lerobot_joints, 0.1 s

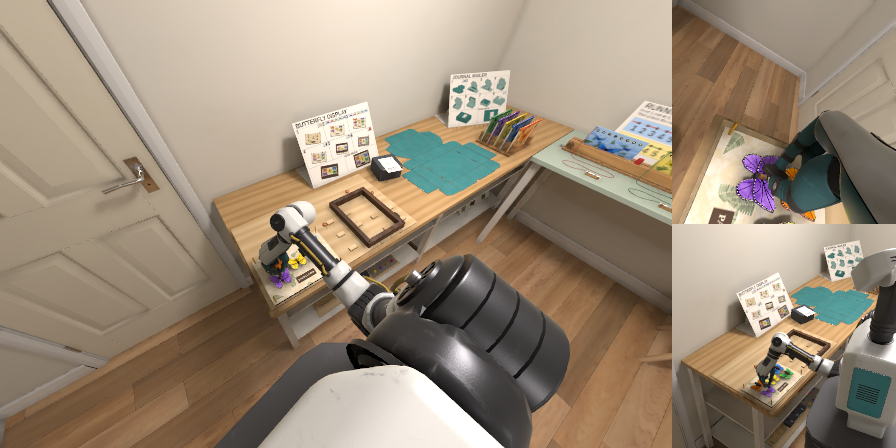R joints 14 13 97 46 -94 -57, 445 -204 76, -4 0 -100, 40 92 -1, 1, tips 15 35 124, 16 58 125, 7 45 62, -10 43 55, -22 42 51. Torso joints 439. Base. Head -46 49. Camera 46 -60 739, 46 -47 -75, -72 -70 0
{"j1.pos": 14.0, "j2.pos": 12.7, "j3.pos": 96.9, "j4.pos": 46.4, "j5.pos": -94.4, "j6.pos": -56.7, "grip.pos": 1, "thumb_x.pos": 15.4, "thumb_y.pos": 35.1, "thumb_z.pos": 124.0, "index_x.pos": 16.1, "index_y.pos": 57.5, "index_z.pos": 125.4, "middle_x.pos": 6.8, "middle_y.pos": 44.8, "middle_z.pos": 62.5, "ring_x.pos": -9.9, "ring_y.pos": 43.3, "ring_z.pos": 55.5, "little_x.pos": -21.9, "little_y.pos": 42.1, "little_z.pos": 50.6, "t1.pos": 438.5, "forward.pos": 0.0, "left.pos": 0.0, "turn_left.pos": 0.0, "pan.pos": -45.8, "tilt.pos": 48.6}

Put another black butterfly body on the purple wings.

{"j1.pos": 15.1, "j2.pos": 12.3, "j3.pos": 93.6, "j4.pos": 48.1, "j5.pos": -96.8, "j6.pos": -66.8, "grip.pos": 0, "thumb_x.pos": 16.6, "thumb_y.pos": 43.3, "thumb_z.pos": 121.7, "index_x.pos": 17.3, "index_y.pos": 49.0, "index_z.pos": 122.7, "middle_x.pos": 6.8, "middle_y.pos": 44.9, "middle_z.pos": 62.4, "ring_x.pos": -10.2, "ring_y.pos": 42.7, "ring_z.pos": 55.6, "little_x.pos": -21.5, "little_y.pos": 42.1, "little_z.pos": 50.5, "t1.pos": 438.5, "forward.pos": 0.0, "left.pos": 0.0, "turn_left.pos": 0.0, "pan.pos": -45.8, "tilt.pos": 48.6}
